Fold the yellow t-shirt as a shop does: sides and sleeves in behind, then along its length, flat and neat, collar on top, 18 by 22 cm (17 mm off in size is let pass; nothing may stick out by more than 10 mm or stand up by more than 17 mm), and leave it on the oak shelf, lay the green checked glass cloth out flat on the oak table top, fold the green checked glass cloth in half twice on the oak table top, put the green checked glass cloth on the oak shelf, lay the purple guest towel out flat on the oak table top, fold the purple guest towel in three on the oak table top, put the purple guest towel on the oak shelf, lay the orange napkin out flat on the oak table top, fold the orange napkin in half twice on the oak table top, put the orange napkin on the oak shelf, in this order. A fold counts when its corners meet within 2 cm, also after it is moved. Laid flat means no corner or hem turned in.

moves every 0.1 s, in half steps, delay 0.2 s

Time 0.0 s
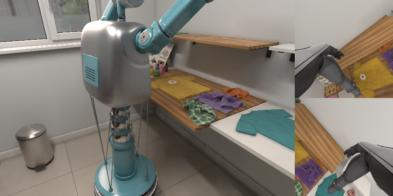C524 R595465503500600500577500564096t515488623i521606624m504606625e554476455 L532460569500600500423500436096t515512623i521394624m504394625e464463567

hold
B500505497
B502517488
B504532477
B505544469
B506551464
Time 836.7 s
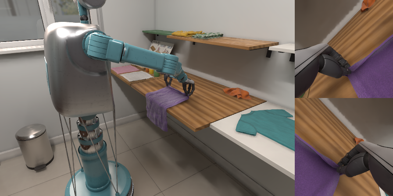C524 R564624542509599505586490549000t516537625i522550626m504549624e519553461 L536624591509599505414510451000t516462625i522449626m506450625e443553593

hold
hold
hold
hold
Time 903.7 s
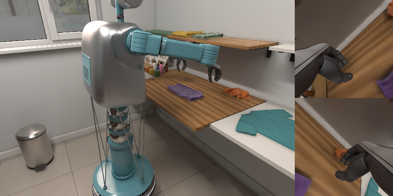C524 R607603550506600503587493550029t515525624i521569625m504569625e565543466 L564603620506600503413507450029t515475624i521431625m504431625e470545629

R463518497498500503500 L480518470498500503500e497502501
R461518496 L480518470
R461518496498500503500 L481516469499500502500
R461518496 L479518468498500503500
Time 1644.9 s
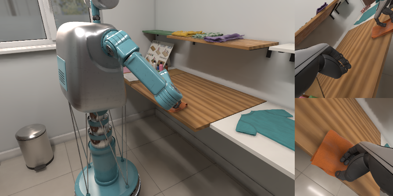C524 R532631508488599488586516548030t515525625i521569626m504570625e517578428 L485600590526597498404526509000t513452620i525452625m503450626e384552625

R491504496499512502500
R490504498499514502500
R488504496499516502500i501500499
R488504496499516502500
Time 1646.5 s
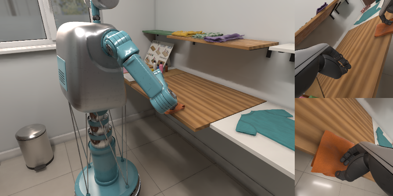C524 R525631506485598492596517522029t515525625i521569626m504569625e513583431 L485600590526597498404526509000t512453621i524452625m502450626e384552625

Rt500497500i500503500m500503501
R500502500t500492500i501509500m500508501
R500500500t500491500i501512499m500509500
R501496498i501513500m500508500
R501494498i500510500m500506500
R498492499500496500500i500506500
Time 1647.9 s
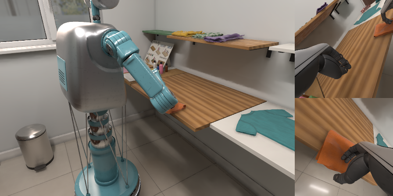C524 R522629504490599491594513533048t515515625i521579625m504579625e513582428 L485600590526597498404526509000t513454621i524452625m503450627e384552625

R495504497508492481500
R494506498509492480500
R496506499509492480500
R495506497509492480500
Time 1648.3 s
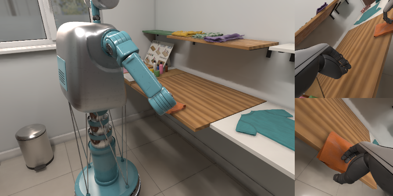C524 R521630504502600496592500539048t515515625i521578625m504578625e511582424 L485600590526597498404526509000t513454621i524452625m503450627e384552625

R495506497509492480500e493496483
R497508498509492480500
R501508498509494480500
R501508498511496481500
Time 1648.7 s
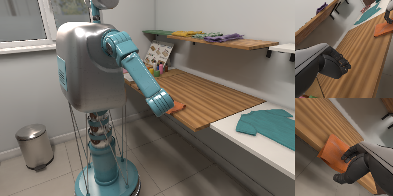C524 R521631504517598503588483544048t515515625i521578625m504578625e508581420 L485601590526597498404526509000t513454621i524452625m503450627e384552625

R500508497511496481500
R500508497511496481500
R500508500511496481500
R500506500511496481500
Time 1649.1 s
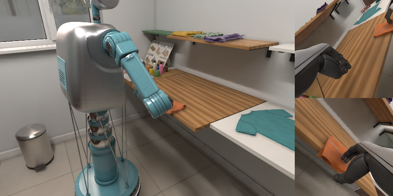C524 R522632504531594512583467545048t515515625i521578625m504578625e505581417 L485600590526597498404526509000t513454621i524452625m503450627e384552625

R501506498511496481500 Li499501499
R501508498511498481500
R500508500512498479500
R501508498512496479500
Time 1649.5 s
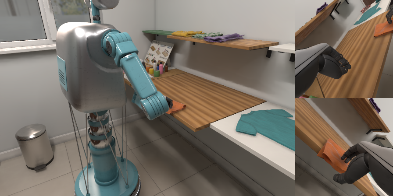C524 R522634504544588520576452544048t515515625i521578625m504578625e502582415 L485600590526597498404526509000t513454621i524453624m503450627e384552625

R501508498511496481500
R500508500511496481500e497506505
R500508500511496481500
R501506498509496487500
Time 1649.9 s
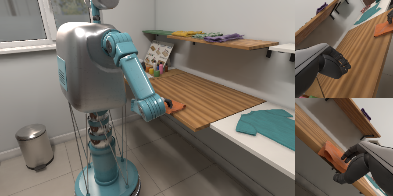C524 R523635504556578528567438541048t515515625i521578625m504578625e499584415 L485600590526597498404526509000t513454621i524452624m503450627e384552625

R500504497506498492500
R500502500
hold
R500500500500500500500 Li501500500
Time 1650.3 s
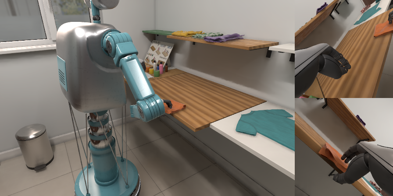C524 R523636504562571534559429538048t515515625i521578625m504578625e499585416 L485600590526597498404526509000t513454621i524452624m503450627e384552625

Lt497503500
Rt500502500i500498500m500497500
R502500501t500508500i500492500m500492500 Li499500500
R503498502t500512500i500488500m500488500
R505496503t500512500i500489500m500488500
R505496503t501503499i500499500m500499500 Li500501500
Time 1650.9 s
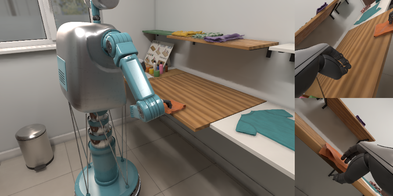C524 R523636504562571534559429538043t515517625i521576625m504575625e498585416 L485600590526597498404526509000t512454620i524452624m503450627e384552625

R505496503t501515496i499491498m500495498
R505496503t500503500i500496500m500497500
R506496502t501510498i500493499m500495499
R506496502t502520493i500487496m500492498
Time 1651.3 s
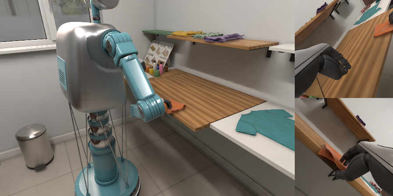C524 R524635505562571534559429538023t515529624i521567625m504567625e499585417 L485600590526597498404526509000t512455620i524453624m503450627e384552625

R505498503t503527488i499482493m500489496
R505498503t501516494i499489496m500492498 Li499500499m500501499
R503500502t500508497i499493498m500496499 Lt498501501i499501499
R503502502t500503499i500495499m500498500
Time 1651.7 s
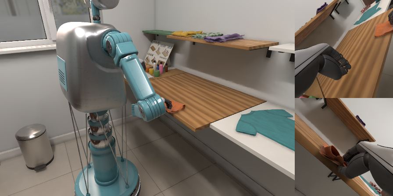C524 R525634505562570534559429538002t517542621i521558623m504559623e499585417 L485600590526597498404526509000t512455620i524453624m503450627e384552625

Rt500501500i500497499 Lt498501501
Rt500499501i500498500m500499501
Rt499498501i500499500
Rt499497502i500500501m500500501
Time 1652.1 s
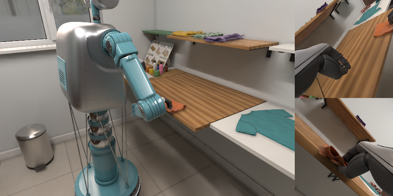C524 R526634506562571534559429538002t516540622i521558624m504558624e500585417 L485600590526597498404526509000t511454621i523453624m502449626e384552625

Ri500501501
Rt500498501
Rm500499500
Ri500499500
Lm500501499
hold
Rt500501500m500499500 Lt498502500
R500496500t500507498i500496499m500497499 Lm501501500
R500494500t501513496i500492497m500495498
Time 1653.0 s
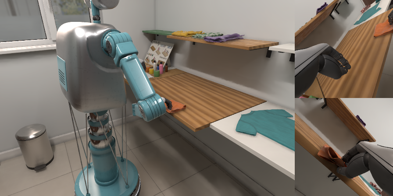C524 R526634506562571534559429538006t516536624i521558625m504557625e500585417 L485600590526597498404526509000t511454621i523453624m502449626e384552625

R498492499t501516494i499490496m501494497
R497494498i499490496
R497496498
R498496499 Lm500501499
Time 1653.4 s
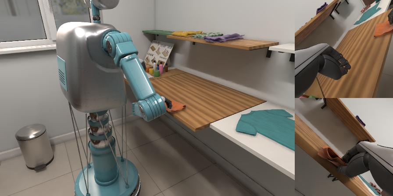C524 R526633506562571534559429538001t516540623i521556625m504556625e500585417 L485600590526597498404526509000t511455620i523453624m503449627e384552625

hold
hold
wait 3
R500496500
R500490500
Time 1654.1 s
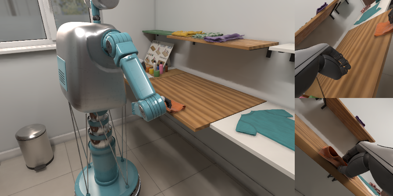C524 R525632506562571534559429538000t516540623i520556625m505556625e500584416 L485600590526597498404526509000t511455620i523453624m502449626e384552625

R504482501
R505472503
R507462505
R510458507499500502500
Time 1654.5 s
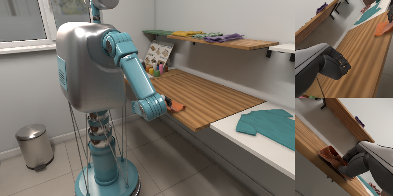C524 R526629506562571534559429538000t516541623i520556625m505555625e500584415 L485600590526597498404526509000t511455620i523453624m502449626e384552625

R514458508498500503500
R516458509498500506500
R518458510498500506500
R519460511498500506500e524484504
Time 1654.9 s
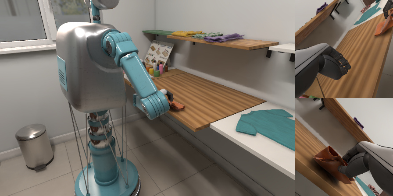C524 R528620507561572533561431539000t516541623i520557625m505555625e503581414 L485600590526597498404526509000t511455620i523453624m502449626e384552625

R519460511498502506500
R519460511497502505500
R518460510498500503500
R519460511499500504500
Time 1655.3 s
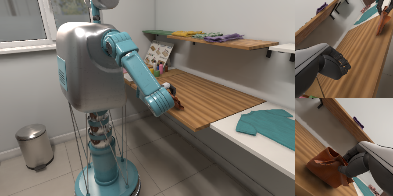C524 R532612509557576531564435540000t516540623i520556625m505555625e507578414 L485600590526597498404526509000t511455620i523453624m502449626e384552625

R519460511
R519462511500502503500
R519462511
R519462511500500503500
